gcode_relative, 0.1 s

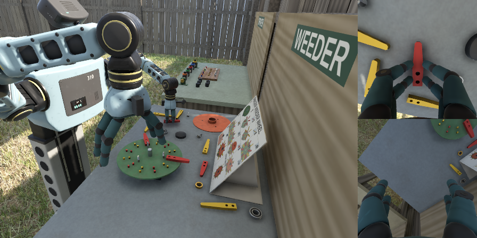R 539 -276 359, 0 0 -100, 50 87 0, 112, tips 19 -66 131, 19 66 131, -19 66 131, -19 -66 131. L 294 428 33, 0 0 -100, 50 -87 0, 16, tips 19 17 131, 19 -15 131, -19 -16 131, -19 18 131. Base. Camera 775 -583 619, -34 82 -46, 92 40 3

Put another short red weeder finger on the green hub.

T2 G91 G1 X8.1 Y-18.8 Z11.2 A0.0 B0.0 C2.5 S0.0
